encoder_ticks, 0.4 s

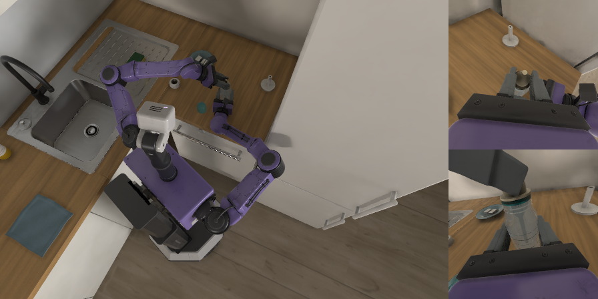R joints 104 5 67 101 -13 64 96, 547 186 972, 80 58 -14, 59 -81 0, 55. L joints 123 73 74 121 80 54 1, 543 185 1056, 64 -49 -60, -61 -80 0, 30. Torso joints 653. Base. Camera -39 -360 2112, 29 27 -92, 70 -71 2
3233,2109,2813,3198,1896,2771,3137,55,3448,2873,2892,3426,2956,2665,2060,30,653,0,0,2048

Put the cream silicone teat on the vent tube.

3233,2109,2813,3197,1896,2771,3137,50,3450,2874,2892,3426,2958,2666,2059,28,653,0,0,2048
